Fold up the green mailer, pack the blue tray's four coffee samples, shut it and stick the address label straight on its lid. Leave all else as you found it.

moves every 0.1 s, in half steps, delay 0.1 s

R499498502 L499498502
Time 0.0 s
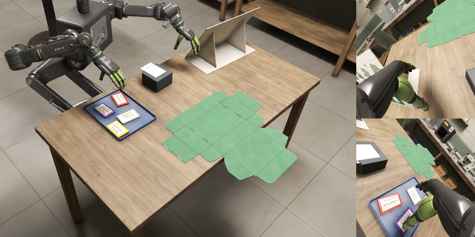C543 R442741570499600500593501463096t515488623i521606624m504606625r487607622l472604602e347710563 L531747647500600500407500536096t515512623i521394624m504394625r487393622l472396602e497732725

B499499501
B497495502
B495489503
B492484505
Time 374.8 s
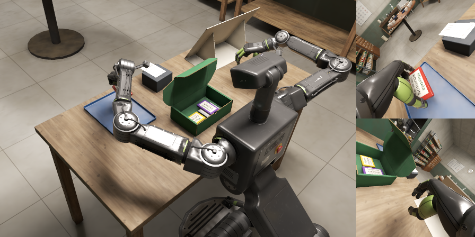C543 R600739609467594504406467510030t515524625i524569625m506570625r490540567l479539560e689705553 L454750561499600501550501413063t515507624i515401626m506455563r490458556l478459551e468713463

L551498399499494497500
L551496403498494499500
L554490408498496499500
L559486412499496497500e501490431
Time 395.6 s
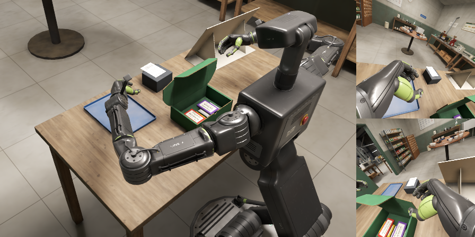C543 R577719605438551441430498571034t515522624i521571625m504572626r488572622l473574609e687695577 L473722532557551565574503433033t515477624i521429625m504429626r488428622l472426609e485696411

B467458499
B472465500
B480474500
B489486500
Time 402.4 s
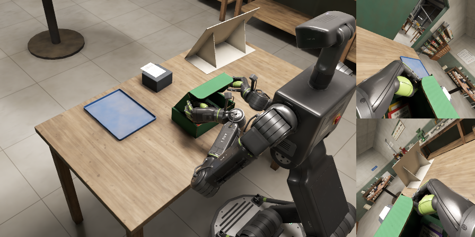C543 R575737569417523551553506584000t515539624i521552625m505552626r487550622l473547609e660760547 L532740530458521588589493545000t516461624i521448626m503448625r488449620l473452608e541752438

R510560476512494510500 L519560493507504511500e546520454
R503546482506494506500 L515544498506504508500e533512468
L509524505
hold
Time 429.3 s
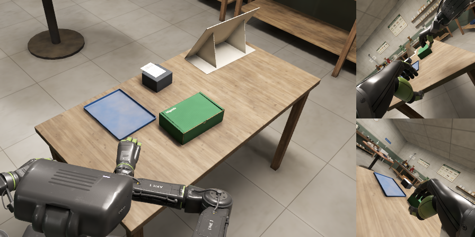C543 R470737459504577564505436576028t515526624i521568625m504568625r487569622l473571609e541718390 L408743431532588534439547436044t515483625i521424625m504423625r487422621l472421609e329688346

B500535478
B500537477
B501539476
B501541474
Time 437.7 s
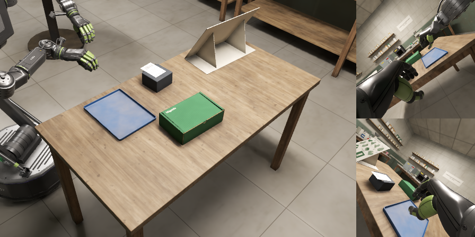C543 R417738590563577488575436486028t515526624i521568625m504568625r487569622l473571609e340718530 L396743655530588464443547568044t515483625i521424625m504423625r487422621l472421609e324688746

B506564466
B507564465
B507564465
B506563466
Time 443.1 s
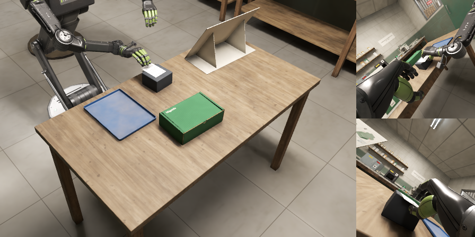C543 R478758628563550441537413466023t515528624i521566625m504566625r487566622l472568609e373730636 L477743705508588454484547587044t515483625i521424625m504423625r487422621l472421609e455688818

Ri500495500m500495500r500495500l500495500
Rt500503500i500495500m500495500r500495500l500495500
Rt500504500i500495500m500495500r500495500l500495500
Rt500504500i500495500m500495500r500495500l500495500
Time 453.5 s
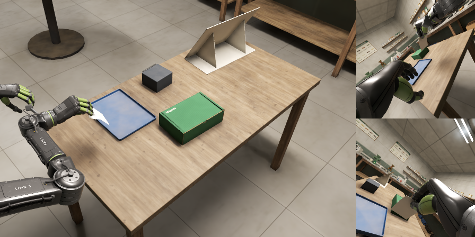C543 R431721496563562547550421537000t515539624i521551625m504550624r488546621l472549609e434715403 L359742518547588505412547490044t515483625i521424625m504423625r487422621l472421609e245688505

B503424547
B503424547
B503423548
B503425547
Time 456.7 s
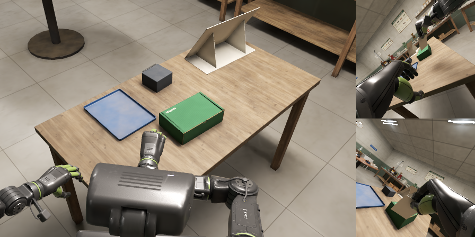C543 R493721461509562578508421561000t515539624i521551625m504550624r488546621l472549609e562715399 L428743424528588537447547429044t515483625i521424625m504423625r487422621l472421609e358688331

B501498502
B502495503
B503490506
B505485509
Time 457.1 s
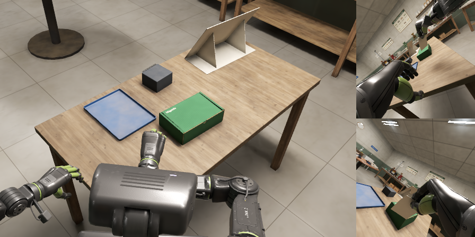C543 R493721461509562578507421561000t515539624i521551625m504550624r488546621l472549609e563715400 L428743423528588537448547429044t515483625i521424625m504423625r487422621l472421609e360688330

B507479513
B509473516
B511468519
B513464522
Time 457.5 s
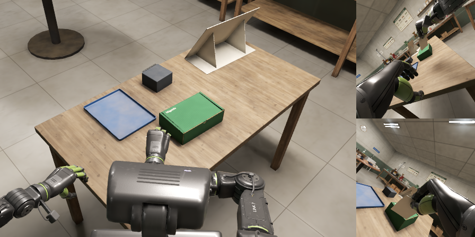C543 R496721463506562578505421562000t515539624i521551625m504550624r488546621l472549609e570715405 L432742423527588538449547428044t515483625i521424625m504423625r487422621l472421609e368688328

B514460525
B516456527
Rt501509497 B518452530
B519448533
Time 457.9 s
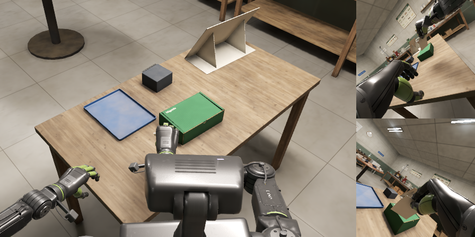C543 R503721468501562579501421562000t515539624i521551625m504550624r488546621l472549609e580715416 L441743424524588540455547424044t515483625i521424625m504423625r487422621l472421609e385688324

B520444534
B521440536
B522439538
B524436540
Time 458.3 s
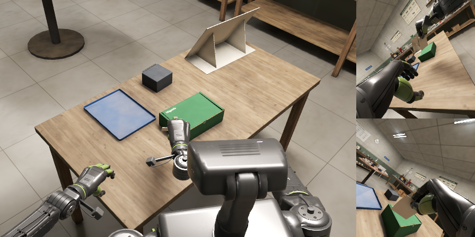C543 R511721476493562578495421562000t516539624i521551625m504550624r488546621l472549609e594715433 L455743426520588542462547420044t515483625i521424625m504423625r487422621l472421609e410688321

B525434541
B525433541
B525432542
B526431543
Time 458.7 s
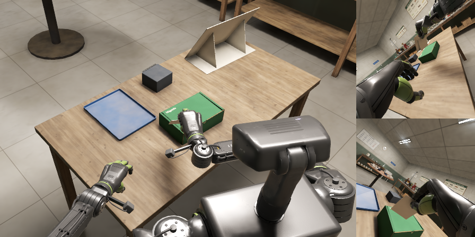C543 R521721489482562577486421560000t516539624i521551625m504550624r488546621l472549609e608715454 L472742432514588545474547416044t515483625i521424625m504423625r487422621l472421609e438688321

B526431543
B526430543
B525431543
B525432542
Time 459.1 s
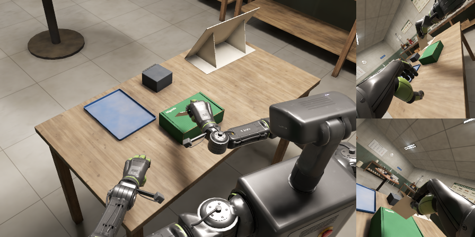C543 R529721502473562574479421558000t516539624i521551625m504550624r488546621l472549609e619715479 L488743439508588546485547413044t515483625i521424625m504423625r487422621l472421609e469688325

B524433541
B524435540
B523438539
B523439538
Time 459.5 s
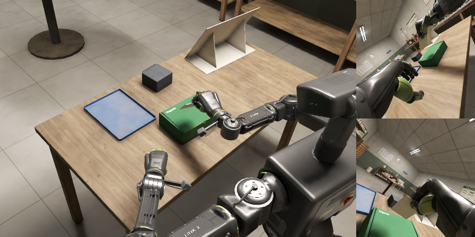C543 R535721515463562570472421555000t516539624i521551625m504550624r488546621l472549609e628715504 L503742448502588547496547412044t515483625i521424625m504423625r487422621l472421609e498688332

B521442536
B520445533
B518449531
B517453529
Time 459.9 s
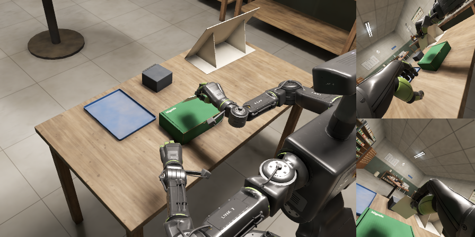C543 R539721528456562565466421551000t516539624i521551625m504550624r488546621l472549609e632715526 L514743457497588547506547412044t515483625i521424625m504423625r487422621l472421609e522688341

B515458527
B513462524
B512466520
B510470518
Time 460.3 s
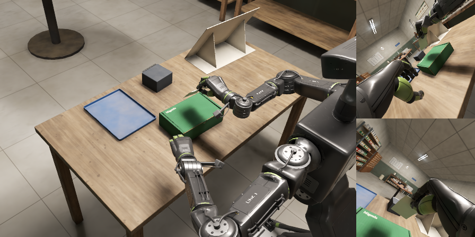C543 R541721536451562562462421549000t516539624i521551625m504550624r488546621l472549609e634715543 L521743464494588546512547412044t515483625i521424625m504423625r487422621l472421609e539688350

B508476515
B506481512
B505487508
B503492505
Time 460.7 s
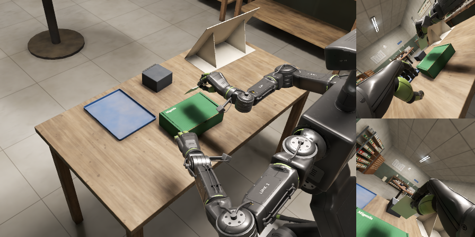C543 R542721543448562559459421547000t516539624i521551625m504550624r488546621l472549609e634715553 L526743469491588546517547413044t515483625i521424625m504423625r487422621l472421609e549688355

hold
hold
R501500498 L501498504500502500500t500498500m500501500r500501500l500501500
R494518494503498499500 L493500536500508500500t500494500i500510501m500510500r500510500l500505500
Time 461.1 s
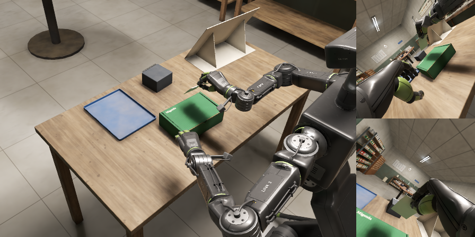C543 R542721543448562559459421546000t516539624i521551625m504550624r488546621l472549609e634715555 L527743470491588546518547413044t515483625i521424625m504423625r487422621l472421609e550688356

R485540489503496497500 L484502570500516500500m500505500
R478550489503494497500 L478502590502522501500t500495500i500505500m500505500r500505500l500505500
R477552486504494495500 L477500593502524501500t500495500i500502500m500503500r500503500l500505500
R483542486505494497500e486510483 L478500596502524501500t500492498i500505498m500503499l500505500
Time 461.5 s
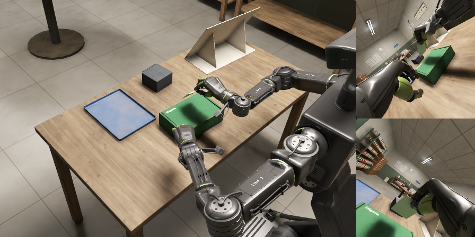C543 R538728541447562558456421544000t516539624i521551625m504550624r488546621l472549609e633718552 L523743482496588547509547412031t515477625i521432626m504430625r487431621l472426609e540689367

R492518491 L478500598504524501500t500497500i500501500m500502500
R501500496500500500500 L476500602504524501500
L476500602504524501500
L474500603501524503500
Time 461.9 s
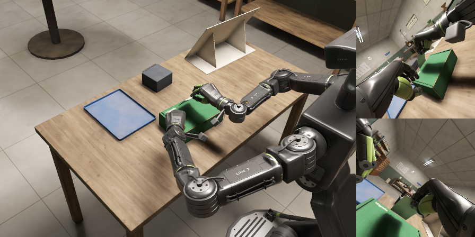C543 R535734539447561559454421541000t516539624i521551625m504550624r488546621l472549609e631719550 L518745504505588548493548413024t515472624i521434625m504433625r487433622l472431609e529698388

L472502602501524503500
L473500600504522501500
L474502595504522501500
L479502579502518501500
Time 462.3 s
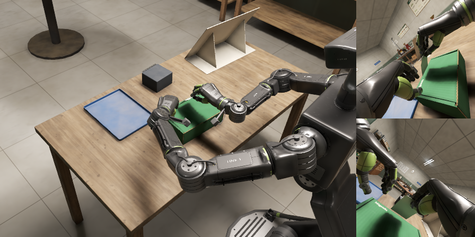C543 R536734539447562559454421541000t516539624i521551625m504550624r488546621l472549609e631719550 L512746526514587548477550416025t515473625i521433626m504433625r487433622l472431609e526707415

L490500545499510502500
L498498514499502502500
hold
hold
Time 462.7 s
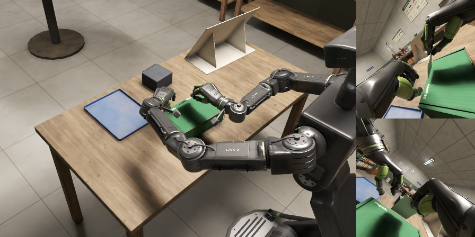C543 R536734540447562558454422542000t516539624i521551625m504550624r488546621l472549609e631719550 L509746537518587546469550419025t515473625i521433626m504433625r487433622l472431609e528709432

hold
hold
R503498503
R503498503
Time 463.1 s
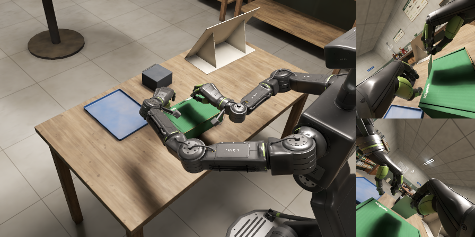C543 R536734539447562559454421541000t516539624i521551625m504550624r488546621l472549609e631719550 L509746537518587546469550419025t515473625i521433626m504433625r487433622l472431609e528709432

hold
L503496499
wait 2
R502504501
R502512501
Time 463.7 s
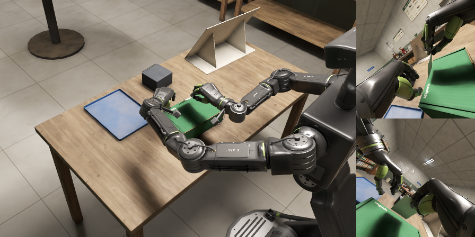C543 R536734540447562559454421541000t516539624i521551625m504550624r488546621l472549609e631719550 L509746537518587546469550419025t515473625i521433626m504433625r487433622l472431609e528709432

R503518499
R504518499500502500500
R508518496 L520500510e500496506
R512518489 L546504527e501498509
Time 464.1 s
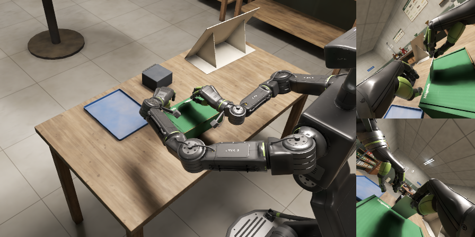C543 R536738540448562559454421542000t516539624i521551625m504550624r488546621l472549609e632721549 L509746537518587546469550419025t515473625i521433626m504433625r487433622l472431609e528709432

R516518484 L563506539
R516520484 L567508542
R515522486 L549506530500498500500
R512522487 L521502513
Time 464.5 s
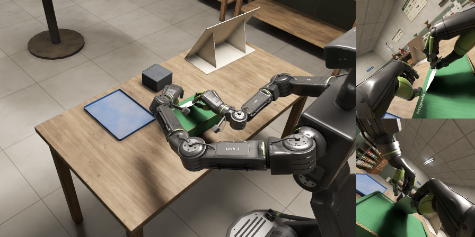C543 R538742537448562559454422542000t516539624i521551625m504550624r488546621l472549609e632724548 L518747543518587547469550419025t515473625i521433626m504433625r487433622l472431609e528709434

R510522488
R509524490m500497498e500508494 L503496499
R508518494 L511502506
L524512516
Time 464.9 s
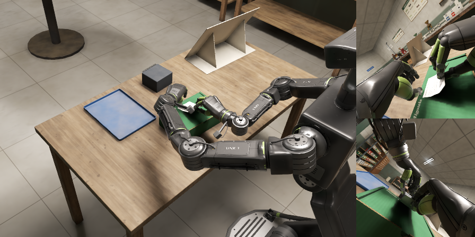C543 R540748535448562559454422542000t516539624i521551625m504550624r488546621l472549609e633727546 L522748546517587547470550419025t515473625i521433626m504433625r487433622l472431609e529709434

R504500501 L531518522
L527520521
R502498501 L519518514
L509518505
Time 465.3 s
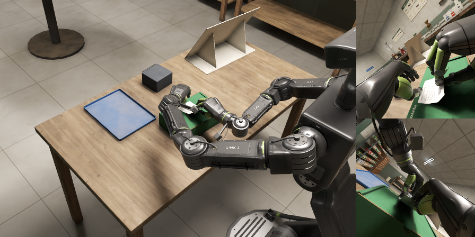C543 R540749534448562559454422542000t516539624i521551625m504550624r488546621l472549609e633727546 L527752550517587547470550419025t515473625i521433626m504433625r487433622l472431609e530712438

L504516501
L504516499
L504512499
Lt500502500
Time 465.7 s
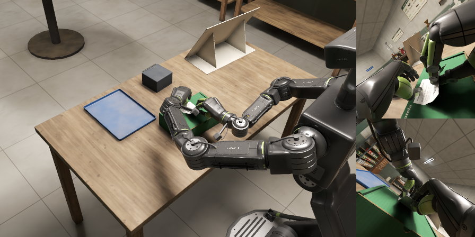C543 R540749534448562559454422542000t515539624i521551626m504550624r488546621l472549609e633727546 L528756551517587547470550419023t515472624i521433626m504433625r487433622l472431609e531714439

hold
Lt499505501
Lt499506501
hold
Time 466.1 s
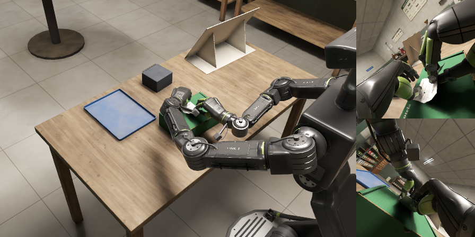C543 R540749534448562559454422542000t516539624i521551626m504550624r488546621l472549609e633727546 L528756551517587547470550419022t515470624i521433626m504433625r487433622l472431609e532714439

Lt499507501
R503496497 Lt499507501
Lt499508501
L503506499
